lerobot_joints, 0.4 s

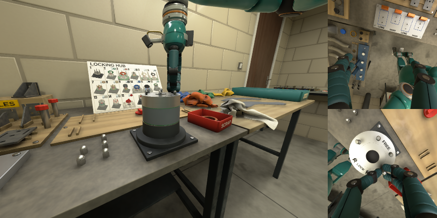R joints 102 91 -67 124 107 -91 104, 395 -280 998, 0 0 -100, 69 -72 0, 0, tips 0 -9 146, 12 8 146, -12 9 146. L joints 28 135 19 85 -44 114 -72, 338 403 1263, 0 0 -100, 0 -100 0, 126, tips 0 75 145, 12 -74 147, -12 -74 147. Torso joints 432. Base. Head -40 15. Camera 174 -60 1017, 74 -62 -26, -64 -77 0
{"right_j1.pos": 102.4, "right_j2.pos": 91.4, "right_j3.pos": -67.4, "right_j4.pos": 123.9, "right_j5.pos": 106.8, "right_j6.pos": -91.2, "right_j7.pos": 103.5, "right_grip.pos": 0, "right_thumb_x.pos": 0.0, "right_thumb_y.pos": -9.1, "right_thumb_z.pos": 145.7, "right_index_x.pos": 11.5, "right_index_y.pos": 8.1, "right_index_z.pos": 146.2, "right_middle_x.pos": -11.5, "right_middle_y.pos": 8.7, "right_middle_z.pos": 146.3, "left_j1.pos": 27.7, "left_j2.pos": 135.1, "left_j3.pos": 18.9, "left_j4.pos": 84.7, "left_j5.pos": -44.0, "left_j6.pos": 113.8, "left_j7.pos": -72.1, "left_grip.pos": 100, "left_thumb_x.pos": 0.0, "left_thumb_y.pos": 75.1, "left_thumb_z.pos": 145.4, "left_index_x.pos": 11.5, "left_index_y.pos": -74.0, "left_index_z.pos": 146.6, "left_middle_x.pos": -11.5, "left_middle_y.pos": -74.0, "left_middle_z.pos": 146.6, "t1.pos": 432.3, "forward.pos": 0.0, "left.pos": 0.0, "turn_left.pos": 0.0, "pan.pos": -40.0, "tilt.pos": 15.0}

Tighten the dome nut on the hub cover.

{"right_j1.pos": 103.5, "right_j2.pos": 91.2, "right_j3.pos": -69.3, "right_j4.pos": 123.3, "right_j5.pos": 106.7, "right_j6.pos": -90.2, "right_j7.pos": 149.8, "right_grip.pos": 0, "right_thumb_x.pos": 0.0, "right_thumb_y.pos": 1.8, "right_thumb_z.pos": 140.8, "right_index_x.pos": 11.5, "right_index_y.pos": 1.9, "right_index_z.pos": 144.0, "right_middle_x.pos": -11.5, "right_middle_y.pos": 1.6, "right_middle_z.pos": 143.3, "left_j1.pos": 27.3, "left_j2.pos": 135.1, "left_j3.pos": 18.9, "left_j4.pos": 84.8, "left_j5.pos": -44.0, "left_j6.pos": 113.6, "left_j7.pos": -72.1, "left_grip.pos": 100, "left_thumb_x.pos": 0.0, "left_thumb_y.pos": 75.1, "left_thumb_z.pos": 145.4, "left_index_x.pos": 11.5, "left_index_y.pos": -74.0, "left_index_z.pos": 146.6, "left_middle_x.pos": -11.5, "left_middle_y.pos": -74.0, "left_middle_z.pos": 146.6, "t1.pos": 433.2, "forward.pos": 0.0, "left.pos": -0.1, "turn_left.pos": 0.0, "pan.pos": -39.9, "tilt.pos": 15.0}
